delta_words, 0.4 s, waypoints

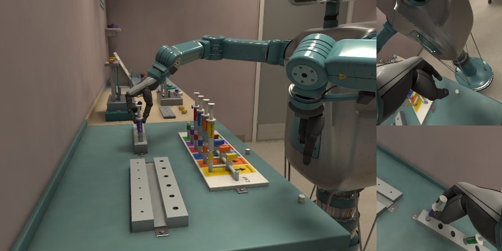R -155 231 920, 4 97 -24, -98 -1 -19, 1, tips 14 35 123, 20 59 125, 7 44 68. L 248 223 588, 0 100 0, -32 0 -95, 16, tips 15 -25 125, 16 -69 125, 6 -43 74. Base. Camera 335, 0 26 96, 100 0 0

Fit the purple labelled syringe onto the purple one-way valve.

R right 47 up 47 away 10 tipaway 0 close 1t505523490i500477488m500500496 L open 1t500500500i500501499m500500500 B500500500
